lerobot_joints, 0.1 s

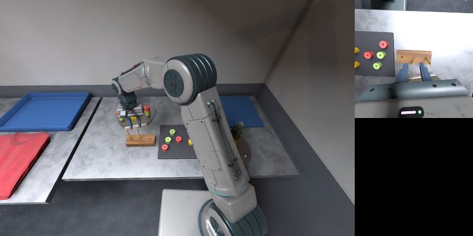R joints -30 37 20 88 -9 63 41, 440 381 159, -13 -3 -99, -18 98 0, 30. Torso joints 506. Base. Camera 2 153 716, 66 3 -75, 4 -100 0
{"j1.pos": -29.6, "j2.pos": 37.0, "j3.pos": 20.3, "j4.pos": 88.3, "j5.pos": -8.5, "j6.pos": 63.3, "j7.pos": 40.6, "grip.pos": 28, "t1.pos": 506.2, "forward.pos": 0.0, "left.pos": 0.0, "turn_left.pos": 0.0}

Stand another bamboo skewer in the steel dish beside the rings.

{"j1.pos": -29.5, "j2.pos": 37.2, "j3.pos": 20.2, "j4.pos": 88.8, "j5.pos": -8.6, "j6.pos": 62.6, "j7.pos": 40.5, "grip.pos": 28, "t1.pos": 506.1, "forward.pos": 0.0, "left.pos": 0.0, "turn_left.pos": 0.0}
